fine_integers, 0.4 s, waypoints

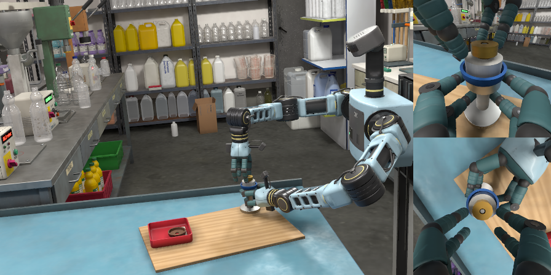R 539 52 143, 0 0 -100, 25 97 0, 42, tips 19 -28 131, 19 29 131, -19 28 131, -19 -29 131. L 518 60 75, 56 -81 -19, -82 -57 1, 44, tips 19 32 130, 19 -28 130, -19 -15 131, -19 18 130. Base. Camera 582 1732 771, 4 -96 -27, -100 -2 -8
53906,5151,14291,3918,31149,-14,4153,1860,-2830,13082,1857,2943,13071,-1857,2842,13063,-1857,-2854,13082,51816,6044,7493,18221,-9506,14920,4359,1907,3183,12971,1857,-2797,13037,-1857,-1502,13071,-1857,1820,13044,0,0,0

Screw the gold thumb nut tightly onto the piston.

53811,5666,14328,-51,31421,107,3521,1860,-2653,13074,1857,2679,13097,-1857,2802,13163,-1857,-2671,13082,51847,6041,7513,18113,-9489,15029,2886,1872,-548,11379,1857,2414,9528,-1857,3191,8877,-1857,-2975,9051,-11,0,2
